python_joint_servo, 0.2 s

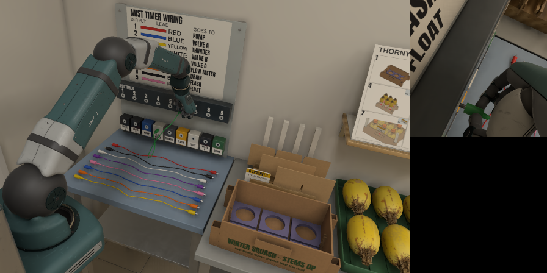R joints -6 46 69 51 99, 737 105 207, 22 62 -75, 11 -78 -61, 1, tips 18 35 106, 18 57 108, 7 45 62. Torso joints 705. Camera -190 -500 779, 76 39 -52, 50 -86 9
arm.servo_j([-0.108, 0.810, 1.196, 0.891, 1.730])
arm.gripper.move(0.001)
arm.move_thumb(0.018, 0.035, 0.106)
arm.move_index(0.018, 0.057, 0.108)
arm.move_middle(0.007, 0.045, 0.062)
torso.move(0.705)

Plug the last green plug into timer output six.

arm.servo_j([-0.109, 0.822, 1.176, 0.898, 1.731])
arm.gripper.move(0.000)
arm.move_thumb(0.019, 0.045, 0.101)
arm.move_index(0.020, 0.048, 0.103)
arm.move_middle(0.007, 0.045, 0.063)
